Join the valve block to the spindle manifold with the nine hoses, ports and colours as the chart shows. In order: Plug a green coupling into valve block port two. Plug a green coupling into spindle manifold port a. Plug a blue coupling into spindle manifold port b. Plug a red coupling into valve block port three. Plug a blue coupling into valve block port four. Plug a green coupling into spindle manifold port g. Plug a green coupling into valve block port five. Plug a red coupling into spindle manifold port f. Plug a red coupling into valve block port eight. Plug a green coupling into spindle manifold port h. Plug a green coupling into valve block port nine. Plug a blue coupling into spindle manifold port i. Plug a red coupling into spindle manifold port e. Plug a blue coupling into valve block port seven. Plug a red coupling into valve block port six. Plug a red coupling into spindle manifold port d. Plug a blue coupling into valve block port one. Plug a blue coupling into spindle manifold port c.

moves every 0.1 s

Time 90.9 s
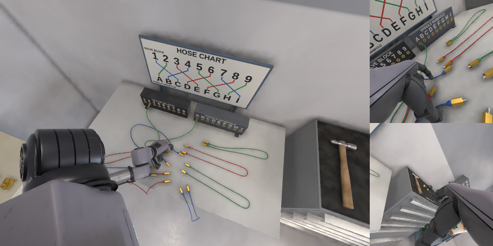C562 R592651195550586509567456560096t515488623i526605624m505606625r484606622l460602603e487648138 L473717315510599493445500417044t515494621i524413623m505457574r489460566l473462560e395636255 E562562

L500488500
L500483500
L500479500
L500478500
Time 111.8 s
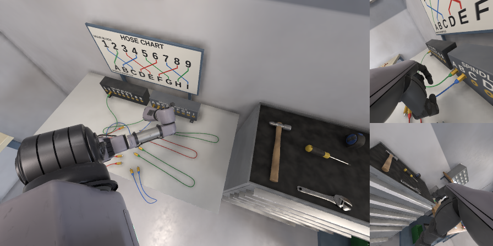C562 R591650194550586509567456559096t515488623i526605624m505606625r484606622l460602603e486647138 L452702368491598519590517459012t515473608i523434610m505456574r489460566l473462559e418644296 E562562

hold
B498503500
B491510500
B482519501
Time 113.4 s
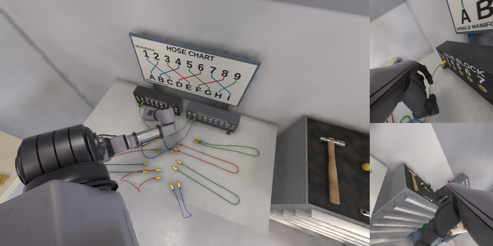C561 R594648199550586509567456560096t515488623i526605624m505606625r484606622l460602603e489644142 L454699373491598519590517459012t515473608i523434610m505456574r489460566l473462559e421642300 E562562

hold
hold
hold
hold
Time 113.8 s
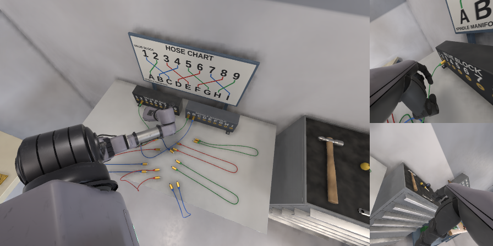C561 R594648199550586509567456560096t515488623i526605624m505606625r484606622l460602603e489644142 L454699372491598519590517459012t515473608i523434610m505456574r489460566l473462559e420642300 E562562

hold
L500500494499504500500
L499501486499510499500
L497503474498518499500
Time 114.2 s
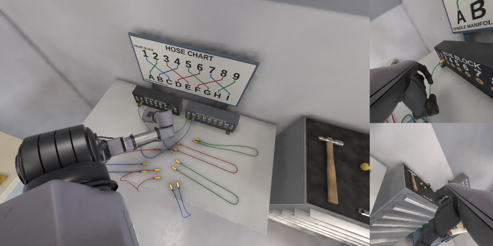C561 R594648200550586509567455560096t515488623i526605624m505606625r484606622l460602603e489644142 L454699370492598519587516454012t515473608i523434610m505456574r489460566l473462559e418642298 E562562

L496503464497524498500
L496503456495530498500
L496503451495535497500
L496504446495539497500
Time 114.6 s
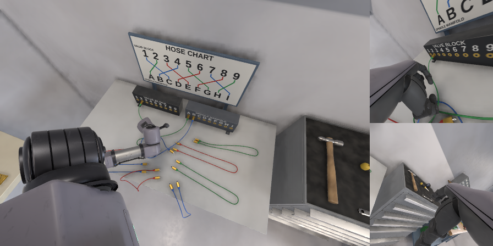C561 R594648199549586509567456560096t515488623i526605624m505606625r484606622l460602603e489644142 L453701350503599514557510418012t515473608i523434610m505456574r489460566l473462559e401636283 E562562

L496504444495540497500
L497505447494538497500
L497507453494535497500
L498509468496526497500
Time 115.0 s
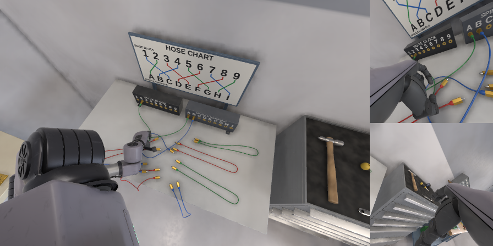C561 R594648199549586509567456560096t515488623i526605624m505606625r484606622l460602603e489644142 L452703332509599504515503401012t515473608i523434610m505456574r489460566l473462559e387624267 E562562

L498511481497517497500
L499513493498509498500
L500513501
L501510504
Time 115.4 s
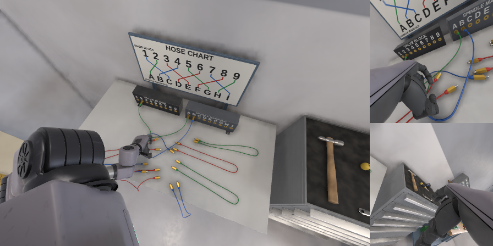C561 R594648199550586509567456560096t515488623i526605624m505606625r484606622l460602603e489644142 L452708327512599500498500400012t515473608i523434610m505456574r489460566l473462559e384621265 E562562

L500507503
hold
hold
hold
L500500501
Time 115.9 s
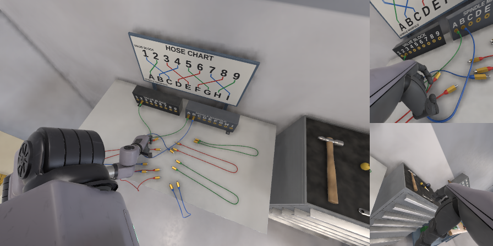C561 R594648199550586509567456560096t515488623i526605624m505606625r484606622l460602603e489644142 L452709328512599500498500400012t515473608i523434610m505456574r489460566l473462559e385622266 E562562

L501501501
L503504500
L506507499
L510513499
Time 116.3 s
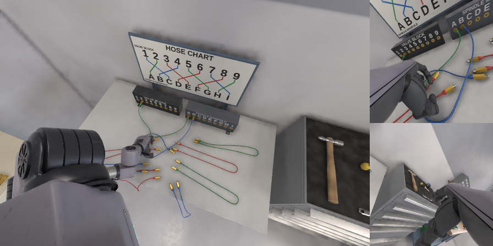C561 R594648199550586509567456560096t515488623i526605624m505606625r484606622l460602603e489644142 L453711328512599500498500400012t515473608i523434610m505456574r489460566l473462559e387624265 E562562

L513518500
L513520500
L510517500
L505514500
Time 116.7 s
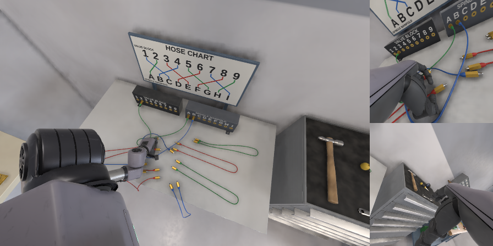C561 R594647199550586509567456560096t515488623i526605624m505606625r484606622l460602603e489644142 L458719328512599500498500400012t515473608i523434610m505456574r489460566l473462559e394630263 E562562

L502511500
L500508500
L500504500
L500502500
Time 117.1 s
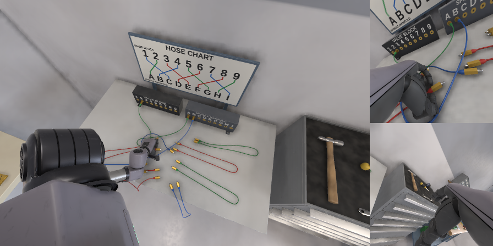C561 R594648199550586509567456560096t515488623i526605624m505606625r484606622l460602603e489644142 L458722328512599500498500400012t515473608i523434610m505456574r489460566l473462559e396632262 E562562

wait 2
Lt500498500i500502500
Lt500494500i499505500
Lt500495500
Li499505500
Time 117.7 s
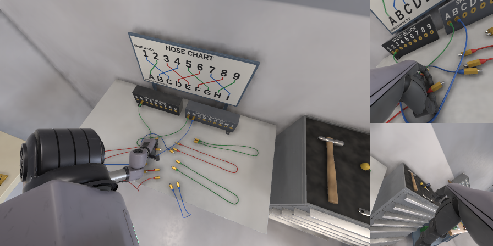C561 R594648199550586509567456560096t515488623i526605624m505606625r484606622l460602603e489644142 L458722328512599499498500400008t515470608i522437610m505456574r489460566l473462559e396632262 E562562

Li499505500
Lt500499500i499505500
Lt500498500i500503500
L500500500t501499499i500502498
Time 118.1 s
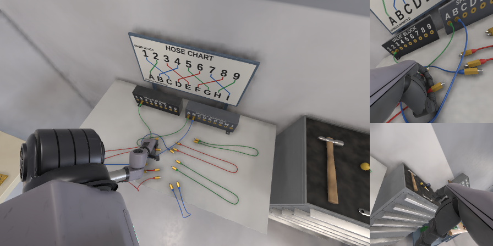C561 R594648199550586509567456560096t515488623i526605624m505606625r484606622l460602603e489644142 L458722328512599500498500400003t515468608i522443610m505456574r489460566l473462559e396632262 E562562

Lt501495498i500505497m500500498r500500498l500500498
Lt501492496i499508495m500500497r500500497
Lm500500497l500500497
Lt501492497m500500497r500500497
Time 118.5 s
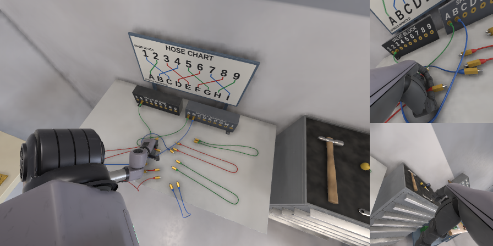C561 R594648199550586509567456560096t515488623i526605624m505606625r484606622l460602603e489644142 L458722328512599500498500400000t515466607i522445608m505456571r489460563l473462557e396632262 E562562

Lt501496499i500503499m500500497r500500497l500500498
L500498500t501497500i500502500m500500497l500500498
L500496500m500500497r500500497l500500498
L500492500i500503499m500500497l500500498
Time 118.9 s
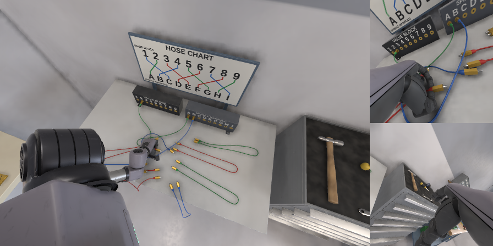C561 R594648199550586509567456560096t515488623i526605624m505606625r484606622l460602603e489644142 L458721328512599499498500400000t515466608i522445609m505456568r489460560l473462555e395632262 E562562

L499487500t501495498i499505498m500500497r500499497l500499498
L496481500
L491477499m500499498
L482475497r500499499l500499499
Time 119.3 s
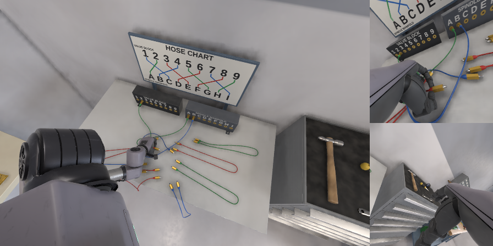C561 R594647199550586509567456560096t515488623i526605624m505606625r484606622l460602603e489644142 L457714328512599500498500400000t515466608i522445609m505456564r488459557l473461553e391628263 E562562

L475477495
L477482496l500499499
L483487498
L492494499
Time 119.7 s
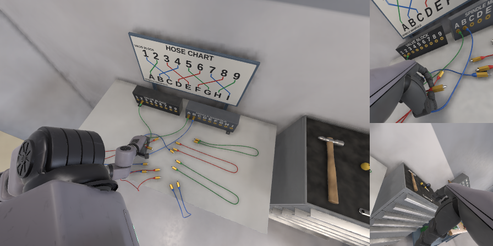C561 R594648199549586509567456560096t515488623i526605624m505606625r484606622l460602603e489644142 L448706326512599500498500400001t515466608i522445609m505455564r488458557l472460552e381617266 E562562

L497498499
hold
hold
hold
hold
